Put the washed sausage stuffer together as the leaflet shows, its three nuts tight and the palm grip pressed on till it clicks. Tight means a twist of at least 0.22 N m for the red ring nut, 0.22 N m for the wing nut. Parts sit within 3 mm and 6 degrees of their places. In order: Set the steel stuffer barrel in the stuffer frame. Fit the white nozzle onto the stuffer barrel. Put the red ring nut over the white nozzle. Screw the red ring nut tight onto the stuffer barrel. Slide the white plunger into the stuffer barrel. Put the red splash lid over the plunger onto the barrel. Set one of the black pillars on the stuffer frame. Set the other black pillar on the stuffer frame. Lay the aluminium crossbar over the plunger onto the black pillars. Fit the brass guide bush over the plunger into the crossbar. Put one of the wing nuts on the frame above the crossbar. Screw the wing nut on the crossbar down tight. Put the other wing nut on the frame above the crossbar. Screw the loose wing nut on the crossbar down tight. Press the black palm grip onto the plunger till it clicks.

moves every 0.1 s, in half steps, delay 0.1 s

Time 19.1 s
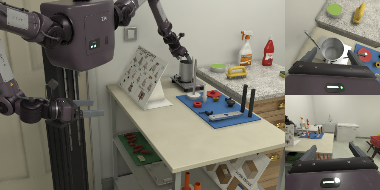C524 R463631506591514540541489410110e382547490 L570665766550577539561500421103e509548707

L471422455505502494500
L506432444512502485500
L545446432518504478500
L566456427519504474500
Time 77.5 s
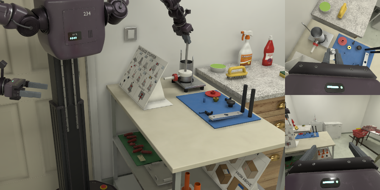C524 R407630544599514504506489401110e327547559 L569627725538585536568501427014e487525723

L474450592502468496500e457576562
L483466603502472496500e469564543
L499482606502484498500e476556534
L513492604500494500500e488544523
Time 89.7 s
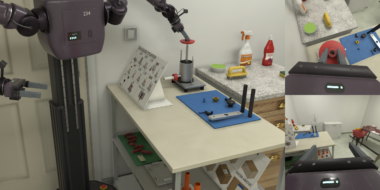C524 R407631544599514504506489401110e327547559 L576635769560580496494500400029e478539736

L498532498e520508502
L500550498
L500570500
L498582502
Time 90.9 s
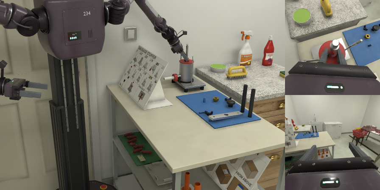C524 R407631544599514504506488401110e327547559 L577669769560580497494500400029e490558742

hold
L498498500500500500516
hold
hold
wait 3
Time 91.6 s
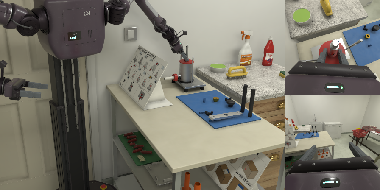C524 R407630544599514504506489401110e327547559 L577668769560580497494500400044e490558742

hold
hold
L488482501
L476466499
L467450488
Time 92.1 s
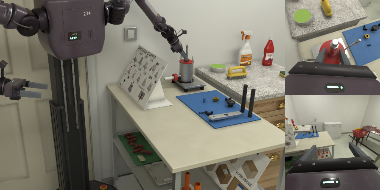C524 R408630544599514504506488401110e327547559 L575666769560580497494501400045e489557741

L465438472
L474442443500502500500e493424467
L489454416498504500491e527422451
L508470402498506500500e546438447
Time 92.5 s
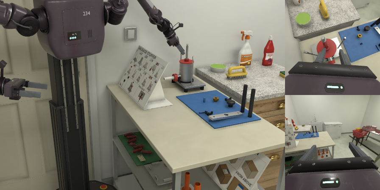C524 R407630544599514504506488401110e327547559 L569654760560580496493501400045e484543737

L527484398500510500500e540460460
L539496400500512500500
L545500402498514500500
L548502407498514500500
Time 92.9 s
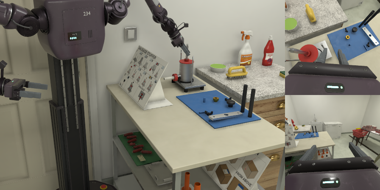C524 R408631543599514504506489401110e327547559 L575651737560580492486501401036e492533728

L550502409498512500500
L554506407500512498500
L558508408500514498500
L560510412498514500500
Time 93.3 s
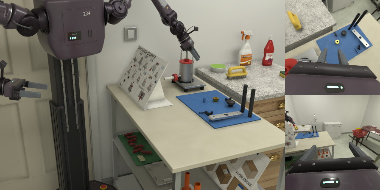C524 R407631544599514504506489401110e327547559 L587652716559580485476500403036e500535726

L561512414498514500500
L563512416500514498500e545544495
L565512418500512496500
L569514421498512498500
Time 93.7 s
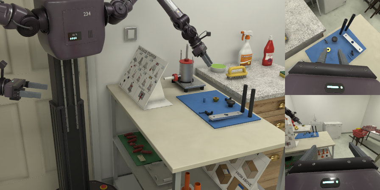C524 R408631544599515504506489401110e327547559 L601655696557579479465500406036e510543724

L571516423498514498500
L574516427500512498500
L578516432500510498500
L581520440500508498500
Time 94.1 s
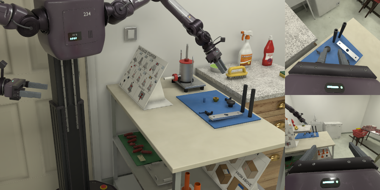C524 R408631544599514504506489401110e327547559 L620660677556578472456500410036e525560719

L582520448500506498500
L568516463500502498500
L547510477
L521502488
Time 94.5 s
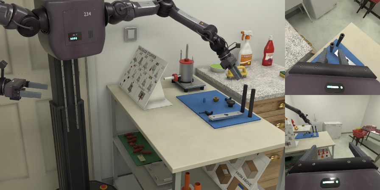C524 R408631544599515504506489401110e327547559 L635664668555578471454500411036e531576714

hold
hold
L498496504
L498498502
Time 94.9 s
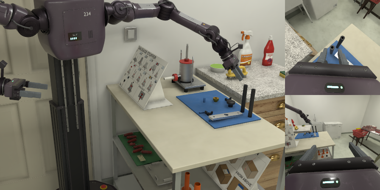C524 R407631544599514504506488401110e327547559 L637664667556578471454500411036e532580712

L498500500
L502508498
L506520497
L513534491
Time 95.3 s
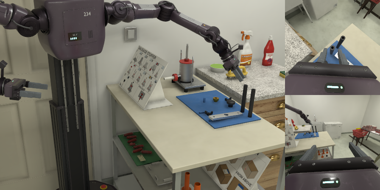C524 R408631544599514504506489401110e327547559 L638667667556578471454500411036e533583710

L517544490
L517542492
L515532494
L507522495
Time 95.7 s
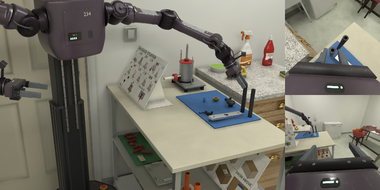C524 R408631544599515504506489401110e327547559 L642675665556578471454500411036e535591705

L500512496
L498502500
L498498502
hold
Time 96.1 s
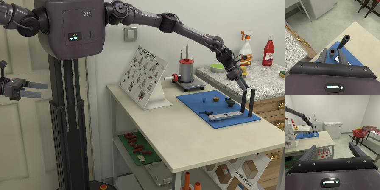C524 R408631544599514504506489401110e327547559 L643678664556578471454500411036e535595701

L498498500500500500475
hold
hold
hold
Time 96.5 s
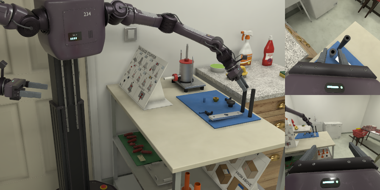C524 R408631544599514504506489401110e327547559 L643678664556578471454500411022e536595700

hold
L496496502
hold
hold
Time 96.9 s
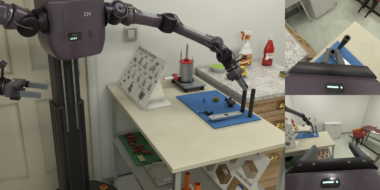C524 R408631544599514504506489401110e327547559 L643678664556578471454500411020e535595701

hold
hold
hold
L496494502
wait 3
L496484502
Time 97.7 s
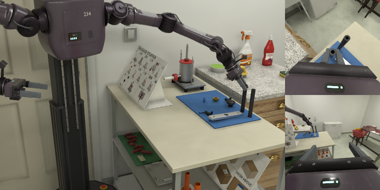C524 R408631544599514504506489401110e327547559 L643678664556578471454500411020e535595701

L496468502
L493448505500496500500
L486434515500492504500
L470430541499478512500
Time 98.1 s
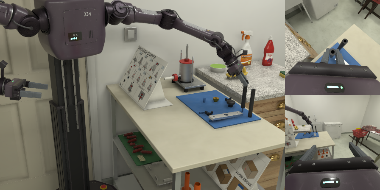C524 R408631544599514504506489401110e327547559 L643670665556578472456500410020e535591704

L453430563498462516500
L443432578500452518500
L437434584500446520500
L434434588500444518500e473442531
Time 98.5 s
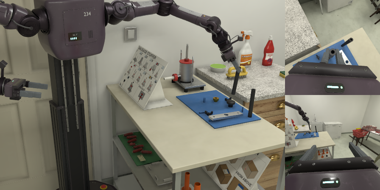C524 R408630544599514504506488401110e327547559 L633655680552584488485496401020e531575714

L436436590503442514500e469452529
L434438592503442512500
L432440591505442511500
L434440592505442507500
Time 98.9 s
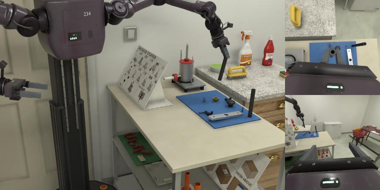C524 R408631544599514504506489401110e327547559 L619641699544589511528498404020e524562721

L434440592506442505500
L432442593508442503500
L430444595510442499500e474444497
L430448595513442495500e472420481
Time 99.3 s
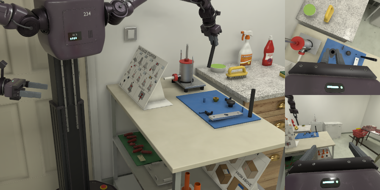C524 R408631544599514504506489401110e327547559 L605629720532589532567503426020e517553724

L428450595513442493500e475416469
L428460595515442492500e480430466
L430474593517444488500e485446466
L439492578515454490500e494472479
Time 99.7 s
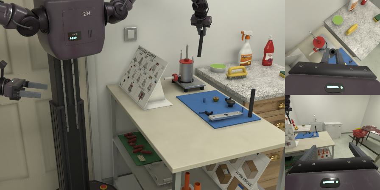C524 R407631544599514504506489401110e327547559 L590619741519583553592504462020e511536719

L455502560511464491500e501496494
L476504534507480495500
hold
L496498502
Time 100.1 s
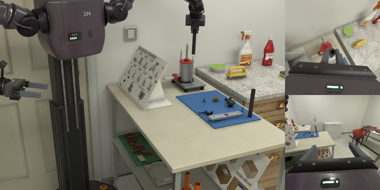C524 R408631544599514504506488401110e327547559 L583620752511578562599500483020e510533717

hold
hold
hold
hold
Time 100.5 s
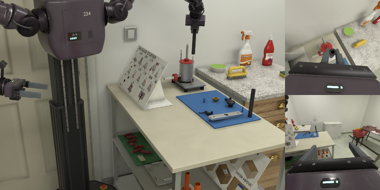C524 R407631544599514504506489401110e327547559 L582619752510578562599500483020e510533717

L498500502
hold
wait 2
L496502500
L498508502
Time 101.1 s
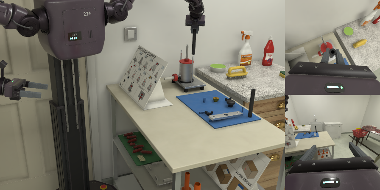C524 R408631544599514504506489401110e327547559 L582620752510578562599500483020e510533717

L498518502
L498528502
L498548500
L498566500
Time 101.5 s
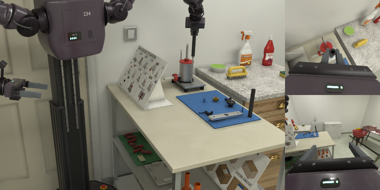C524 R407631544599514504506489401110e327547559 L583625752510578562599500483020e512536717

L498580502
L498586502
L498586502
L498586500
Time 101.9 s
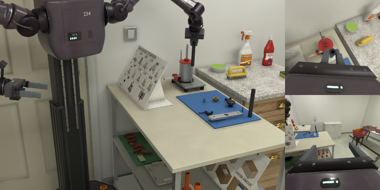C524 R408631544599514504506489401110e327547559 L583641752510578562599500483020e517543718

L496586500
L496582500
L498570500
L496554500
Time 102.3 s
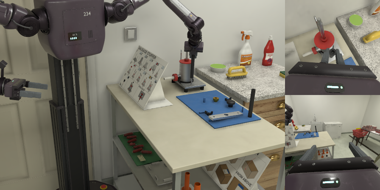C524 R408631544599514504506489401110e327547559 L583663752510578562599500483020e525557717

L496534500
L498518500
hold
hold
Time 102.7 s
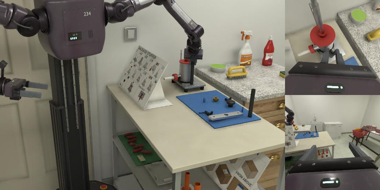C524 R408631544599514504506489401110e327547559 L583670752510578562599500483020e526561717

hold
L496498500
L496498502500500500516
hold
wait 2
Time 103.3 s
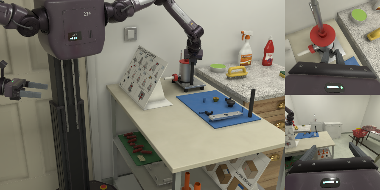C524 R408631544599514504506489401110e327547559 L583670752510578562599500483021e526561717

hold
hold
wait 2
L497486490
L496470477
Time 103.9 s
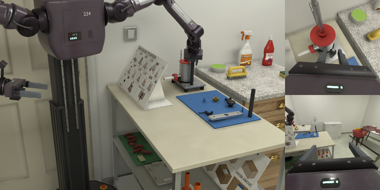C524 R408631544599514504506489401110e327547559 L582669751510578562599500483036e526560717

L498454464500502500500
L505448450498508500500
L523460434496516502500
L540474422494526503500
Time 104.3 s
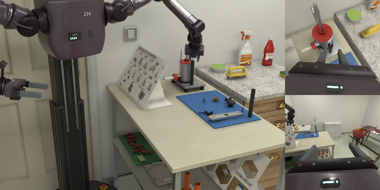C524 R408631544599514504506489401110e327547559 L584660742513578561598500479036e524555717

L551486415494532503500
L557494414494532503500
L557498414494532501500
L555496413496534502500
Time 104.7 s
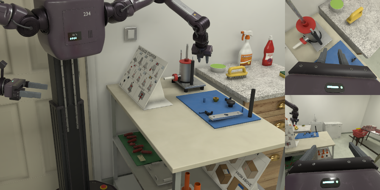C524 R408631544599514504506489401110e327547559 L596658723524582552590501456036e526558716

L553498413496534500500
L555500413496534498500
L556500411498534498500
L556502411498534498500
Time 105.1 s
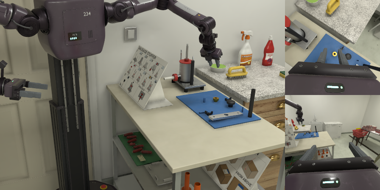C524 R407631544599514504506489401110e327547559 L608658703537583542575500434036e529566714

L555504413498534498500
L556504411500534496500
L554504411501534494500
L554504411501536494500
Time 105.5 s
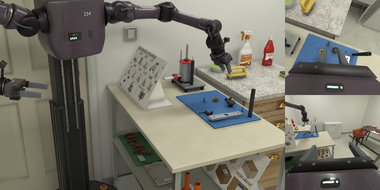C524 R408631544599515504506489401110e327547559 L623659680549582529553499415036e534586708

L554506411503536494500
L554508411503534492500
L554512411503534490500
L551514415503532490500
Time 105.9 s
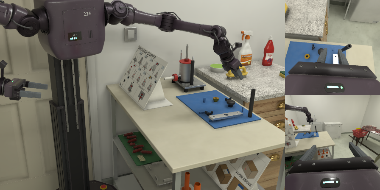C524 R408631544599514504506489401110e327547559 L635662660558579517529499404036e536597698

L541512434503526492500
L529508455503518492500
L512502479501510494500
hold
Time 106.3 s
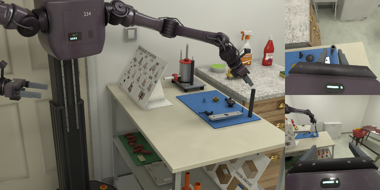C524 R408631543599514504506489401110e327547559 L642664649563577510516500401036e537600691

hold
L498498502
hold
L498500500
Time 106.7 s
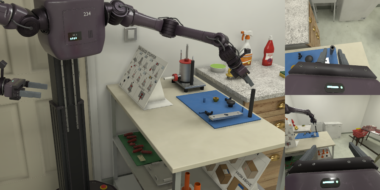C524 R407631544599514504506489401110e327547559 L642664649564576509515500401036e537600691

L502508502
L508520505
L516534504
L522544504
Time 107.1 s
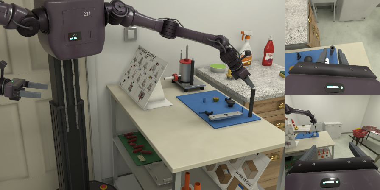C524 R407631544599514504506489401110e327547559 L644668649564576509515500401036e537601689

L520542504
L514532503
L508520503
L504510502
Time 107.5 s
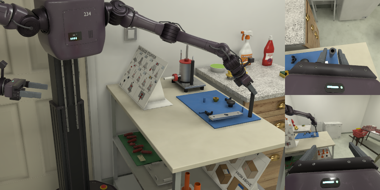C524 R408631543599514504506489401110e327547559 L648677650564577509515500401036e538605681

L500504504
hold
hold
L498498500500500500475
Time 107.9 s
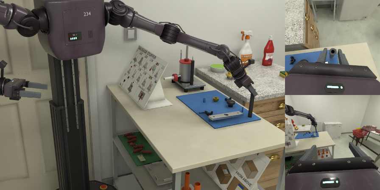C524 R407631544599514504506489401110e327547559 L649678650564576509515500401036e538605679

hold
hold
L496496502
hold
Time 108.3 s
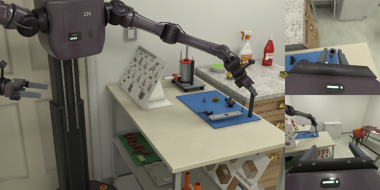C524 R408631543599514504506489401110e327547559 L649678650564576509515500401028e538605678

hold
hold
hold
L496482502
L496466502
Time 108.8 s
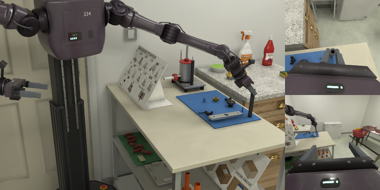C524 R408631544599514504506489401110e327547559 L649678650564577509515500401020e538605680

L495450510
L493440523500498500500
L491442551500494502500
L488448573500492502500
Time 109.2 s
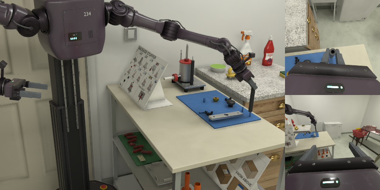C524 R408631543599514504506489401110e327547559 L648667653564577510516500401020e538600688

L485452589500490502500
L480456596500488502500
L472458596500488500500
L466458595500490500500
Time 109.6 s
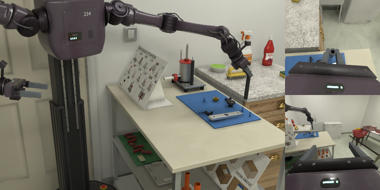C524 R408631544599514504506489401110e327547559 L646658671562577514523500403020e537594698

L464458595500490502500
L462458593500488502500
L458458592500488502500
L456458592500490500500e473404531
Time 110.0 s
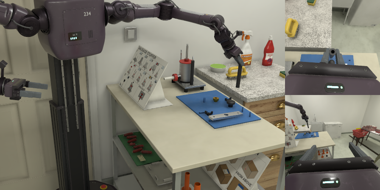C524 R408631544599514504506489401110e327547559 L638648694560578520532500405020e531571714

L454460590500490500500
L450462591500488502500
L450462591500488502500
L450460591500488500500
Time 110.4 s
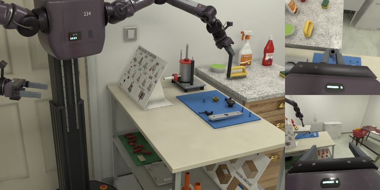C524 R408631544599514504506489401110e327547559 L630641712558578524539500408020e524557718

L448462589500488500500
L448464589500490500500
L446464589502490500500
L444464589502488500500
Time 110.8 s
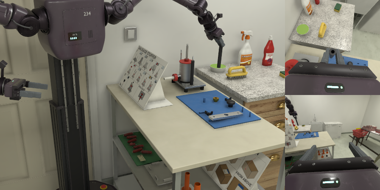C524 R408631544599514504506489401110e327547559 L619633732555578529547500412020e514545723

L443466586500488500500
L443466586500490500500
L441468584500490500500
L439468584500488500500
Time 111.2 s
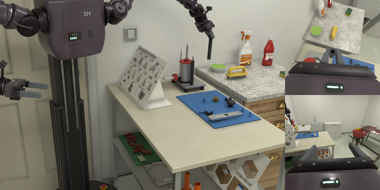C524 R408631544599514504506489401110e327547559 L606625754552578535555500416020e501537727

L435470584502488500500
L433474581502490498500e448488515
L429480577500490498500
L428486571500488500500
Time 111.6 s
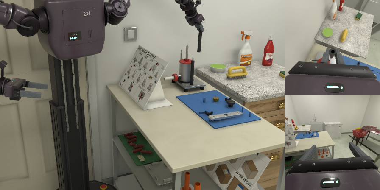C524 R408631544599514504506489401110e327547559 L594620770550577539561500421020e492534729

L443492548500492500500
L463498526500496500500
L472502515502496500500
L478502514502496498500e504478480
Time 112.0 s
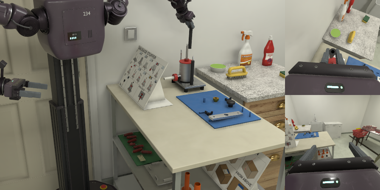C524 R407630544599514504506488401110e327547559 L582618782548577542566500425020e484532730

L476502516500496498500e540448442
L470500515500496500500e545450438
L468500513e522472464
L464502518500496500500e515482473
